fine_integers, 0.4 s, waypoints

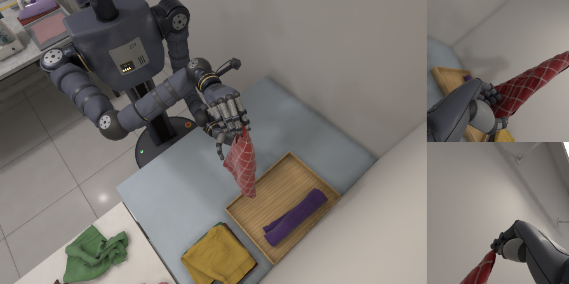R 677 114 1302, 86 -9 -50, 50 -5 87, 0, tips 13 50 123, 23 53 127, 1 51 127, -13 47 122, -27 49 109. L 607 114 1007, 83 -54 8, -54 -84 -3, 36, tips 15 -21 124, 21 -72 125, 4 -73 125, -13 -73 121, -28 -74 109. Base. Camera 936 -92 1835, -44 20 -88, 54 84 -8
67732,11396,130154,16453,14905,8567,0,1324,5035,12329,2272,5305,12651,112,5094,12667,-1278,4740,12159,-2720,4886,10873,60733,11395,100744,18050,-5687,19840,3647,1524,-2106,12449,2099,-7231,12525,379,-7275,12534,-1282,-7348,12141,-2759,-7423,10888,0,0,0

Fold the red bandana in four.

67722,11399,130165,16453,14899,8562,0,1972,8321,10375,1821,2771,11419,534,3772,11952,-1278,4738,12161,-2713,4892,10873,60718,11403,100734,18053,-5688,19839,2399,1531,-2710,12452,2098,-6463,12528,380,-6506,12537,-1282,-6571,12140,-2768,-6588,10892,21,0,-1
